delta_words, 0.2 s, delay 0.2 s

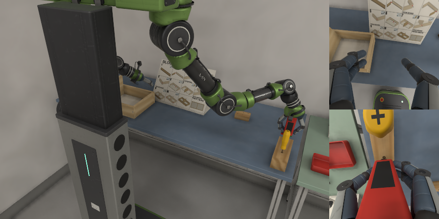R 614 752 1082, 2 100 6, -86 -1 51, 35, tips 0 -26 144, 12 26 146, -12 26 146. L -122 640 1410, 33 69 64, 88 2 -48, 79, tips 0 48 145, 12 -47 147, -12 -47 147. Base. Camera 905, 0 50 86, 100 1 0

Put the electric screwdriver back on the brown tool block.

R left 1 down 12 near 1 tipaway 0 close 15t500540479i500466485m500466487 L right 0 tipaway 0 open 1t500500500i500500500m500500500 B500500500
